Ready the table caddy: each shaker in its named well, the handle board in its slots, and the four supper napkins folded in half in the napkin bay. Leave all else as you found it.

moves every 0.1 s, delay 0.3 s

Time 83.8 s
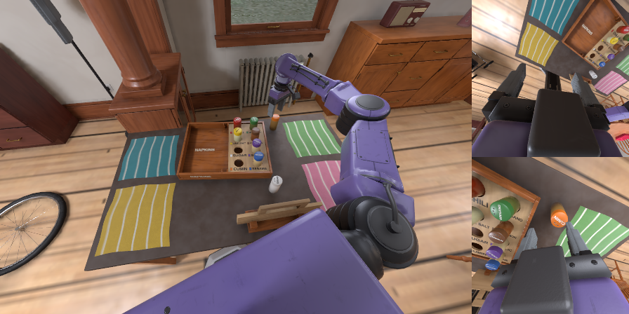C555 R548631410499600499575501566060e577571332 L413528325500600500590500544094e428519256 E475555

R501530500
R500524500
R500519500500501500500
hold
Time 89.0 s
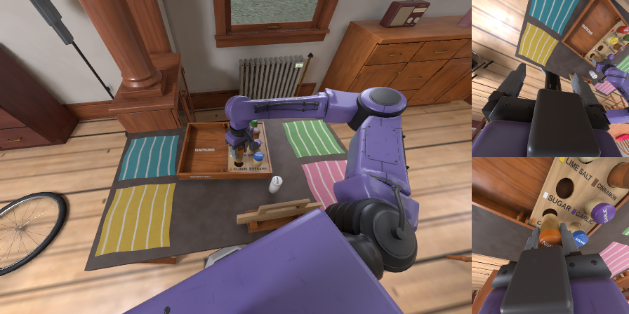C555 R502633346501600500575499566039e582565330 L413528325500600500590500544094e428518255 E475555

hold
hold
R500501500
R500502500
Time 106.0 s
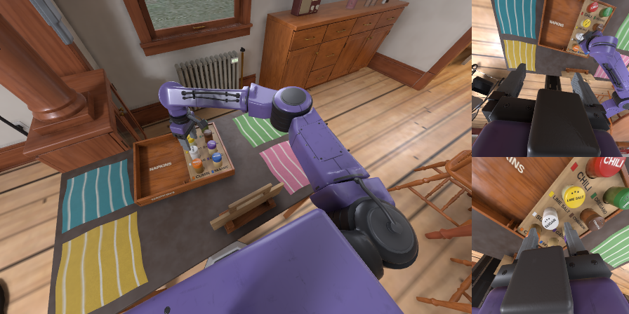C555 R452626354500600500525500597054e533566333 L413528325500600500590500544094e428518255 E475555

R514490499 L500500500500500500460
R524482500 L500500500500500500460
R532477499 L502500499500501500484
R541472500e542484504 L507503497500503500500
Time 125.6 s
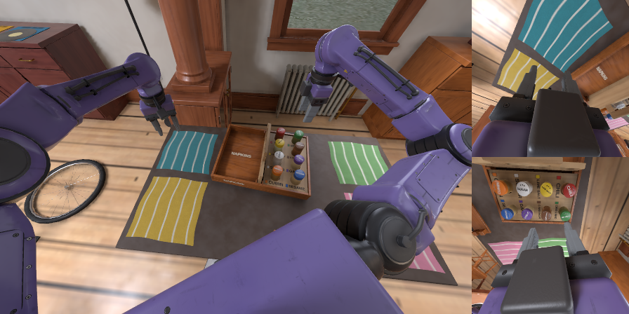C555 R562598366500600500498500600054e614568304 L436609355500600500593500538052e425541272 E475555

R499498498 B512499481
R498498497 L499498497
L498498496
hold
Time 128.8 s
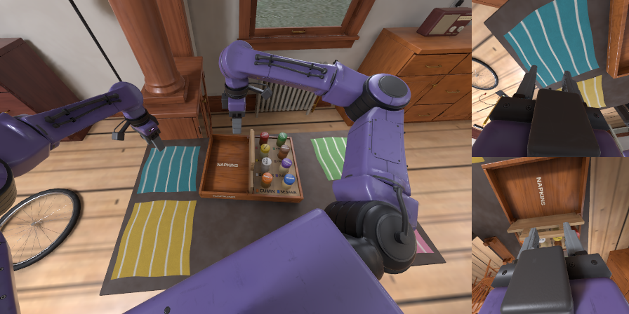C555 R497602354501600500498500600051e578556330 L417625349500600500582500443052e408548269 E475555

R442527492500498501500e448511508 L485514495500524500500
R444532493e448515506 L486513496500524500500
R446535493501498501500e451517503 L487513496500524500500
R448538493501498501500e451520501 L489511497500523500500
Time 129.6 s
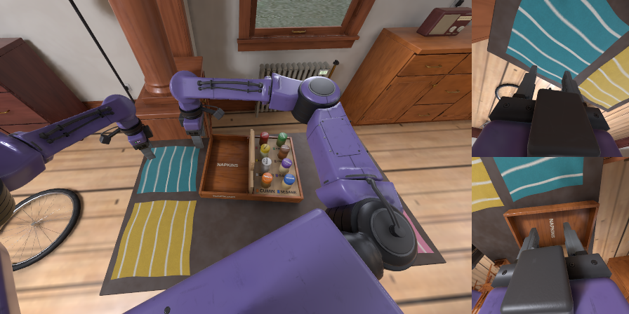C555 R460619349500600500496500600051e543562335 L409633346500600500542500409052e400556266 E475555

R469550497 L493511498500523500500
R478549498501499501500e476528493 L490518497500518500500e497506498
R485548499e483528494 L487527496500513500500e494517499
R492544500e489526496 L486535496
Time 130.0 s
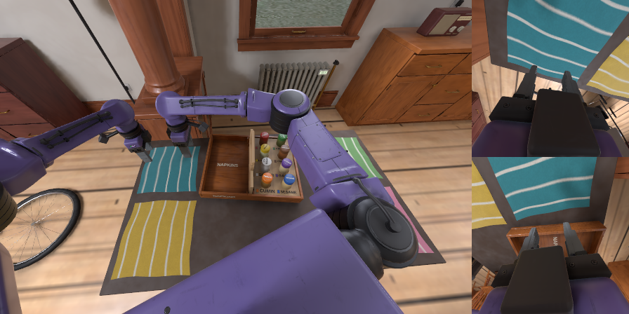C555 R449631347501600499494501600051e533567333 L407636345500600500521500402052e398558265 E475555

R495540500e492523496 L488539496
R498535501 L491538497
R499530500 L495534498
R501525500 L498528499
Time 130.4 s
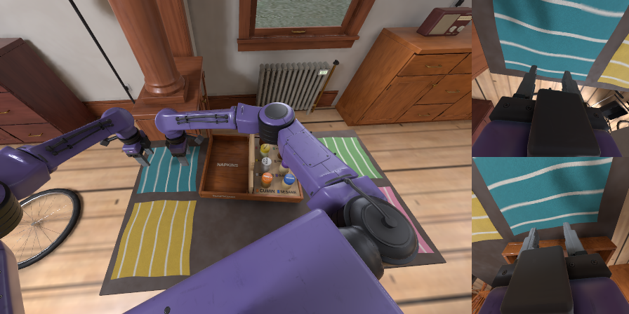C555 R444645346500600500494500600051e525575331 L403643344500600500507500400052e397562265 E475555

R501519500 L500522500
R501513500 L500515500
L500508500
hold
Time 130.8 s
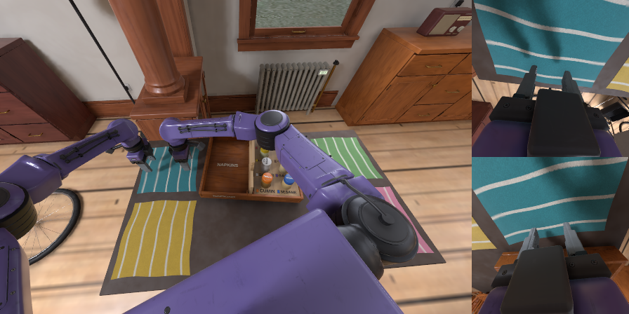C555 R444655346500600500493500600051e524581330 L401654344500600500507500400052e397569266 E475555

hold
R500500500
hold
hold
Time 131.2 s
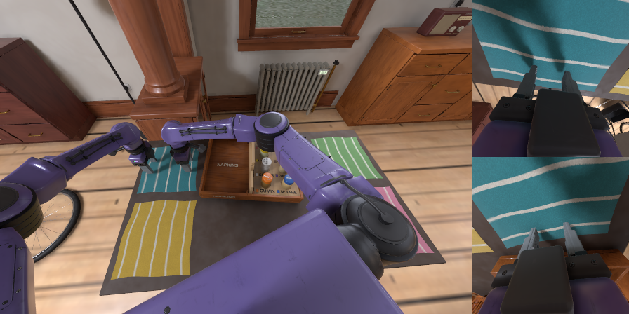C555 R444657346500600500493500600051e524582329 L401657344500600500507500400052e397570266 E475555

R500503500 L500503500500501500500
R500506500 L500506499
R500508500 L500508499
R500509500 L500509500
R500508500 L500507500
R500507500 L500506500
hold
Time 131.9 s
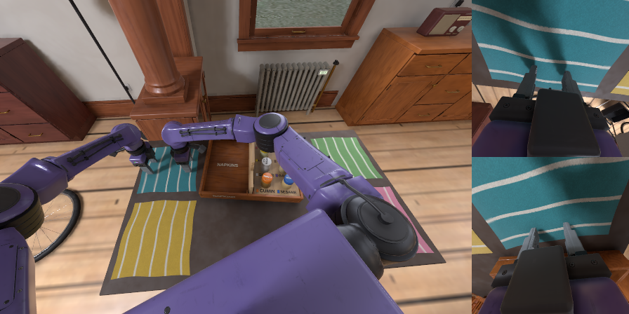C555 R444658347500600500493500600051e523583329 L401658344500600500506500400052e397571266 E475555

hold
hold
L500502500500500500497
L500501500500500500496
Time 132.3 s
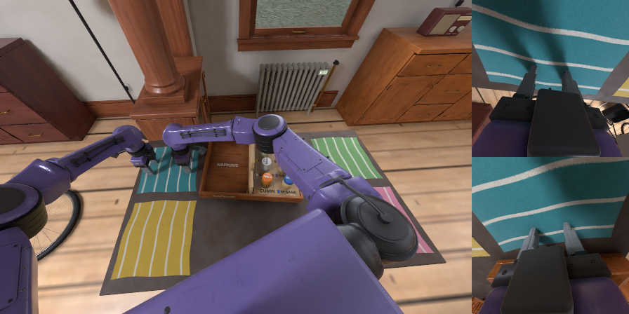C555 R444660347500600500493500600051e523584329 L401660344500600500506500400052e398572267 E475555

hold
L500501500500500500503
hold
hold
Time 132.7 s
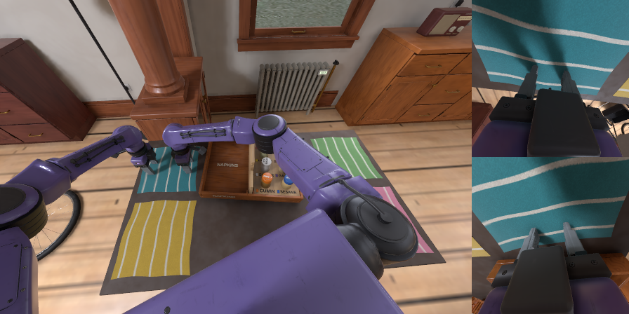C555 R444660347500600500493500600051e523584329 L401660344500600500506500400049e397572267 E475555

R500501500500500500497 L500501500500500500497
hold
R500502500500500500497 L500501500500500500497
hold
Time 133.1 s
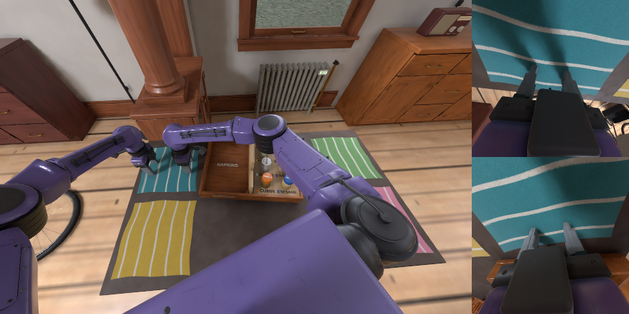C555 R444660347500600500493500600050e523584329 L401660344500600500506500400051e397572267 E475555

R500502501500500500497 L500501500500500500497
hold
R500502501500500500497 L500501500500500500497
hold
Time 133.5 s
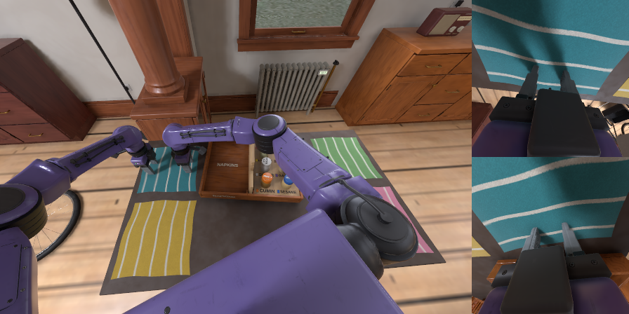C555 R444660347500600500493500600046e523584329 L401660344500600500506500400046e397572267 E475555

R500502500500500500497 L500501501500500500497
hold
R500502500500500500497 L500501501500500500497
hold
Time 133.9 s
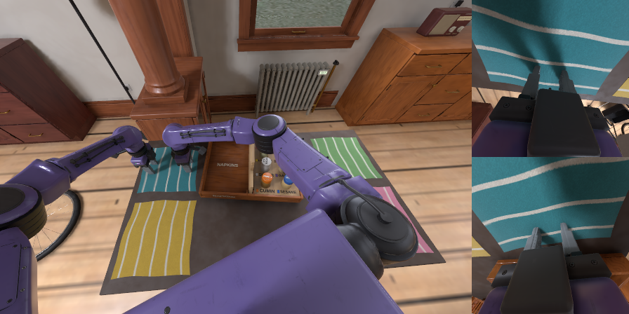C555 R444660347500600500493500600041e523584329 L401660344500600500506500400041e397572267 E475555

R500502501500500500497 L500501500500500500497
hold
R500502501500500500497 L499501500500500500497
hold
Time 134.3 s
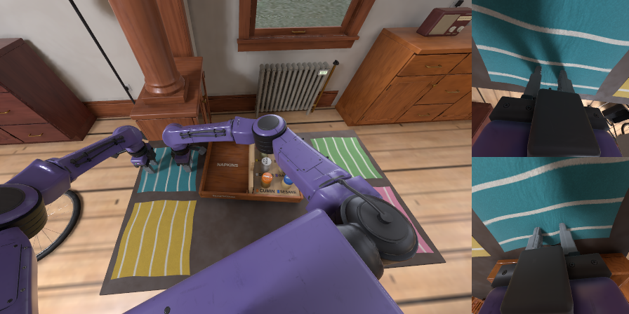C555 R444660347500600500493500600034e523584329 L401660344500600500506500400033e397572267 E475555

R500502501500500500497 L499501501500500500497
hold
R500502501500500500497 L500501501500500500497
hold
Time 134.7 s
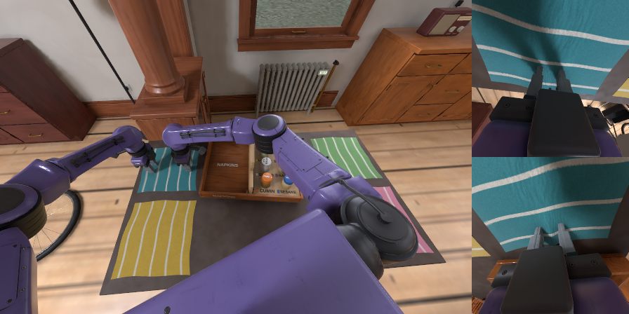C555 R444660347500600500493500600029e523584329 L401660344500600500506500400027e397572267 E475555

R500502501500500500497 L500501500500500500497
hold
R500502500500500500497 L500501500500500500497
hold
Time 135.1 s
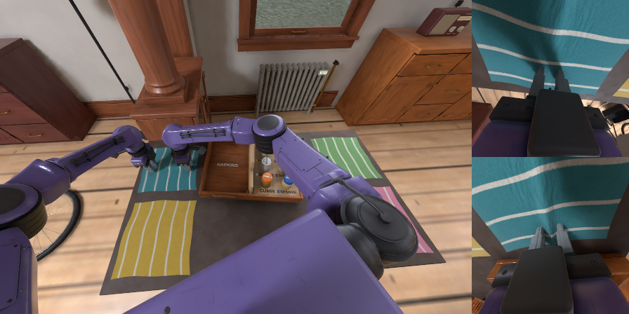C555 R444660347500600500493500600024e522584329 L401660344500600500506500400022e397572267 E475555

R500502500500500500497 L500501501500500500497
hold
R501502501500501500497 L500501501500500500497
hold
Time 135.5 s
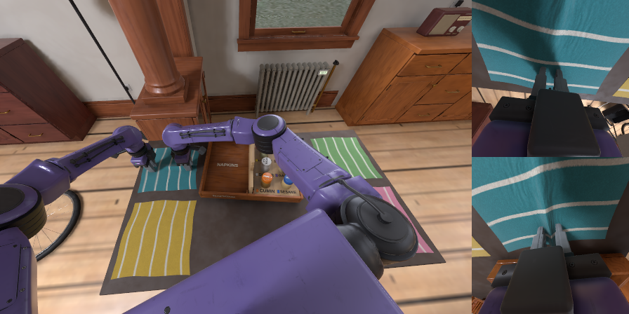C555 R443660347500600500493500600020e522584329 L401660344500600500506500400016e397572267 E475555

R501502501500500500497 L500501500500500500497
R500502501500500500500
R500502501500500500497 L500501500500500500497
hold
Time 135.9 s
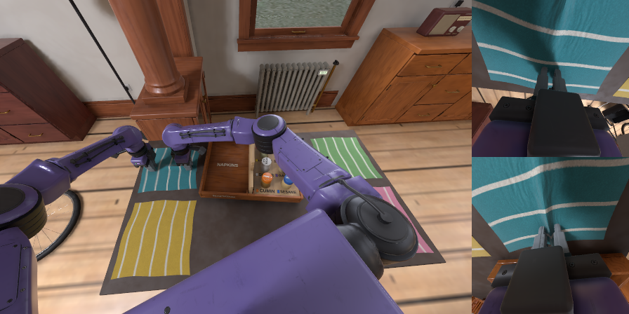C555 R444660347500600500494500600017e523584329 L401660344500600500506500400014e397572267 E475555

R500502501500500500497 L499501501500500500497
hold
R501502501500500500497
hold
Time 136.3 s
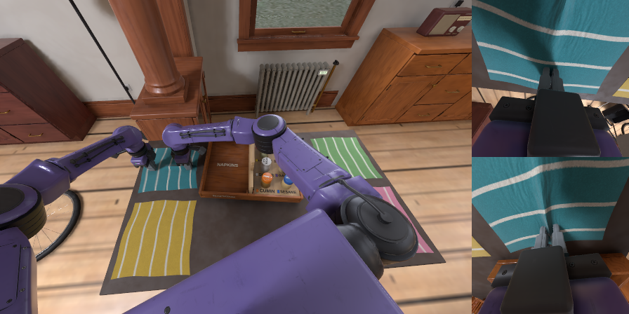C555 R444660347500600500494500600010e522584329 L401660344500600500506500400000e397572267 E475555

R501502500500500500497
hold
hold
hold
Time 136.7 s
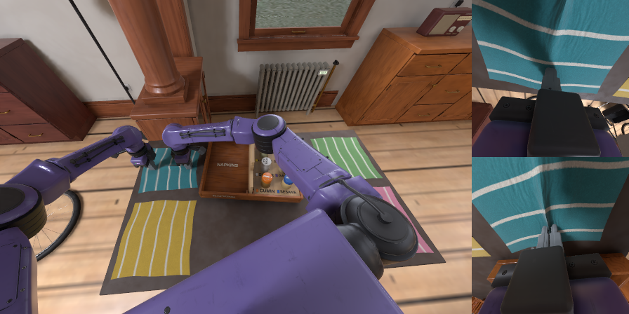C555 R444660347500600500493500600002e523584329 L401660344500600500506500400000e397572267 E475555

hold
R500502501500500500507
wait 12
L500498500500500500540
L500494500500500500540
L498492500500500500540
L496492500500500500513
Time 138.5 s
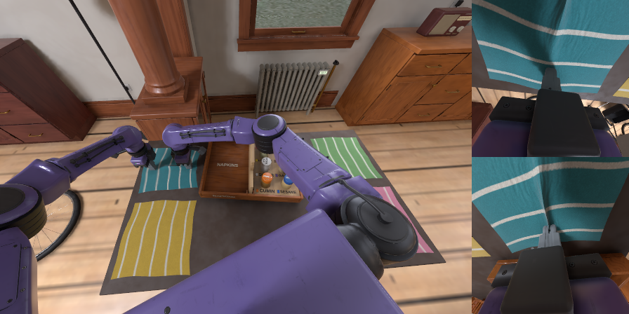C555 R443660347500600500493500600002e523583329 L401660344500600500506500400000e397572267 E475555

L494495500
L493498500
L493500501
L494501501
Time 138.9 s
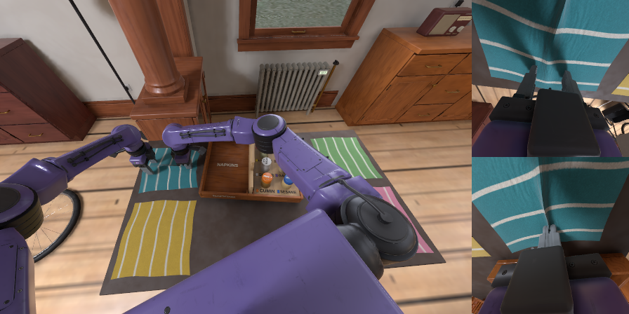C555 R444660347500600500493500600002e523583329 L401658344500600500506500400052e397570266 E475555

L496504501
L498506500
L500508500
L500508500
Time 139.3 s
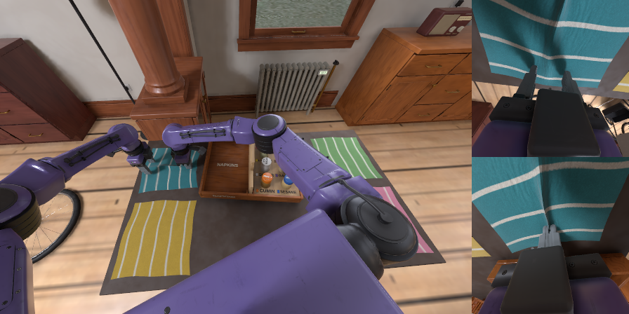C555 R444660347500600500493500600002e523583329 L399657344500600500506500400052e396571266 E475555

L500507500
hold
hold
hold
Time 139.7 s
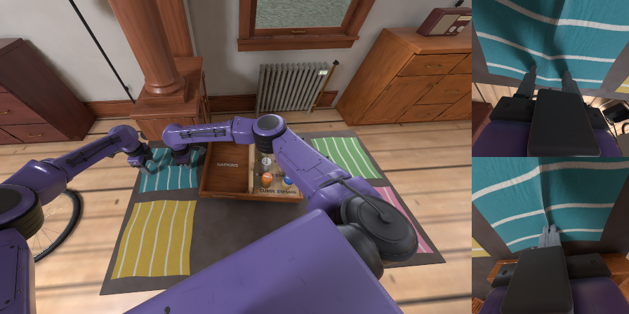C555 R444660347500600500493500600002e523583329 L398659344500600500506500400052e397572266 E475555

L500503500500500500497
hold
L500502501500500500497
hold
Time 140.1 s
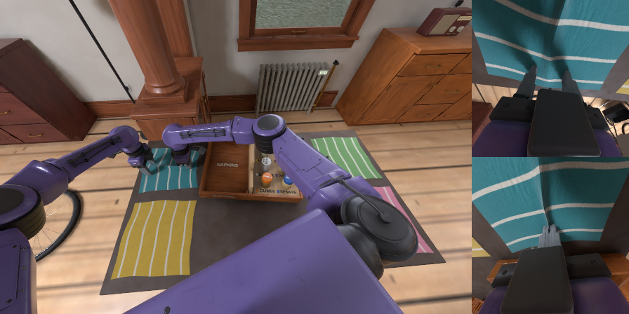C555 R443660347500600500493500600002e522584329 L398660344500600500506500400050e397572267 E475555

L500502501500500500497
hold
L500502500500500500497
hold
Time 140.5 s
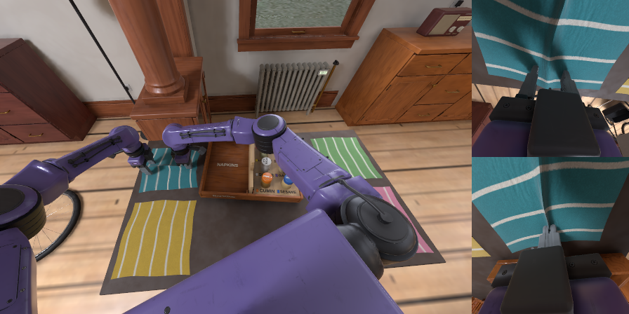C555 R443660347500600500493500600002e522583329 L398660344500600500506500400045e397572267 E475555

L500502500500500500497
hold
L500502501500500500497
hold
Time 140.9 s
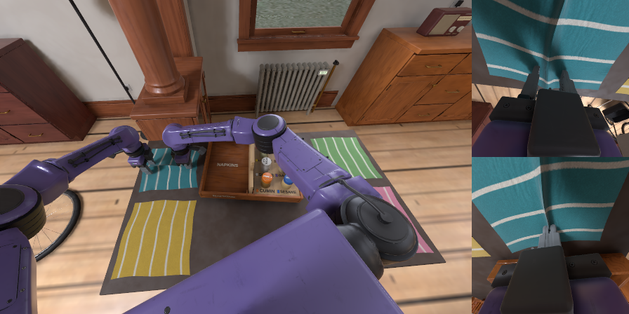C555 R444660347500600500493500600002e522583329 L398660344500600500506500400040e397572267 E475555

L499502501500500500497
hold
L500502500500500500497
hold
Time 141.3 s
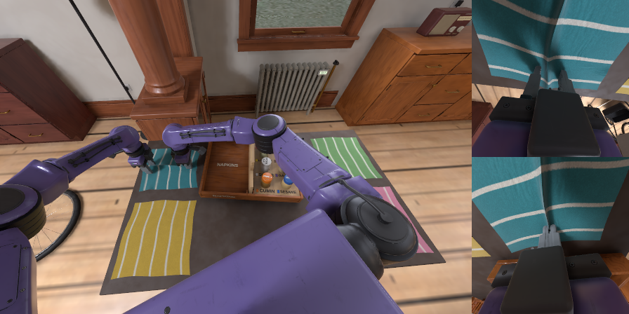C555 R443660347500600500493500600002e523583329 L398660344500600500506500400035e397572267 E475555

L500502500500500500497
hold
L500502500500500500497
hold
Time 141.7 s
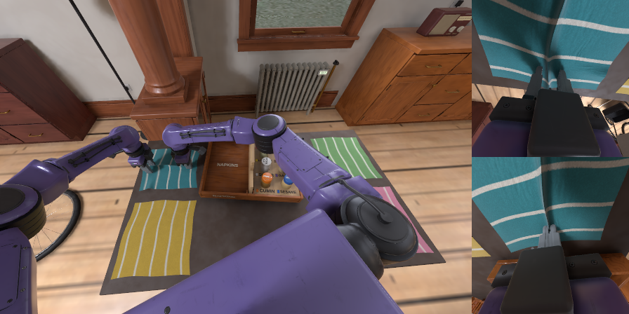C555 R443660347500600500493500600002e523584329 L398660344500600500506500400030e397572267 E475555

L499502500500500500497
hold
L499502501500500500497
hold
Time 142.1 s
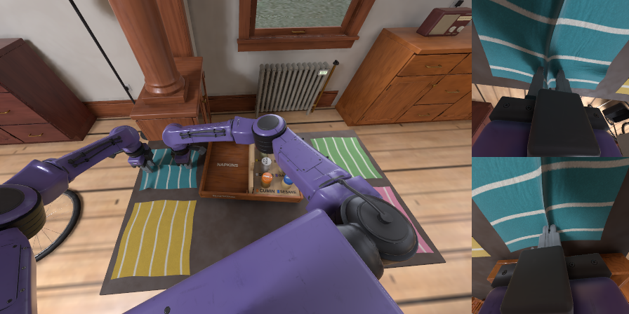C555 R444660347500600500493500600002e523584329 L398660344500600500506500400025e397572267 E475555

L500502501500500500497
hold
L500502500500500500497
hold
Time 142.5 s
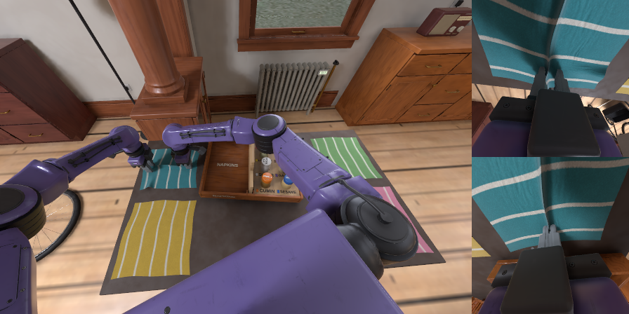C555 R443660347500600500493500600002e522584329 L398660344500600500506500400020e397572267 E475555

L500502500500500500497
Le499505500
L500502501500500500497
hold
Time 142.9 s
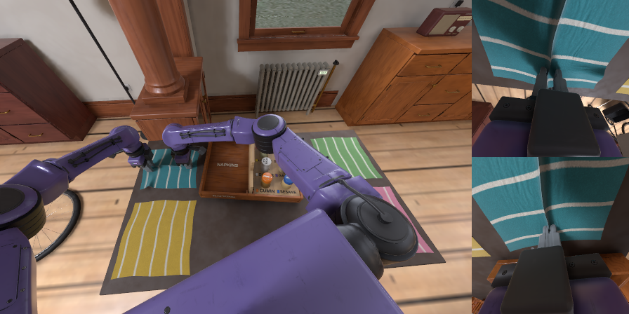C555 R444660347500600500493500600002e523584329 L398660344500600500506500400015e397572267 E475555

L499502500500500500497
hold
L499502500499500500497
hold
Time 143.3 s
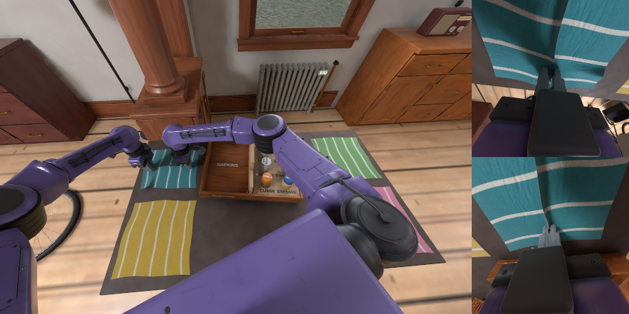C555 R444660347500600500493500600002e523583329 L399660344500600500506500400009e397572267 E475555

L500502500499500500497
hold
L500502499500500500500
hold
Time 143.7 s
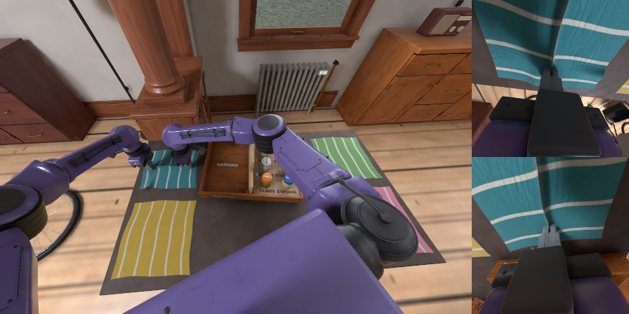C555 R443660347500600500493500600002e522583329 L398660344500600500506500400002e397573267 E475555

hold
L499502499500500500507
hold
hold
hold
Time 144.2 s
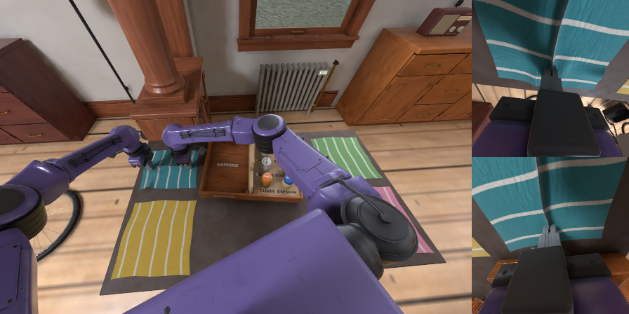C555 R444660347500600500493500600002e523583329 L398660344500600500506500400002e397572267 E475555

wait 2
R500498501500500500504 L500499499499500500504
R500494501e501500501 L501495499
R499488501499501500500e502497501 L501489500
R499482500e502494502 L501482500
R500476499e503489503 L500476500
R500471499e504486503 L500471500
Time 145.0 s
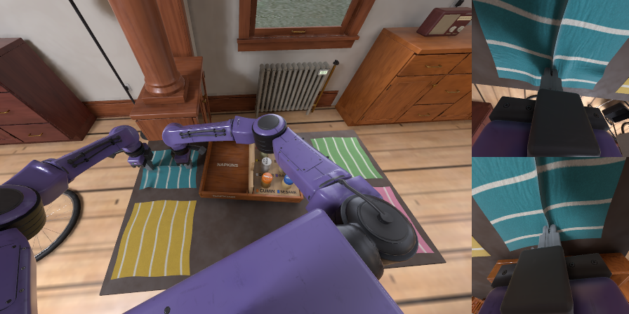C555 R444659347500600500493500600002e523583329 L399659343500600500506500400002e397572266 E475555

R500466499e505483503 L500467500
R500463500e503482503 L500464501e496483495
R500462500e502482503 L500462500499500500500
R500461500 L500461500
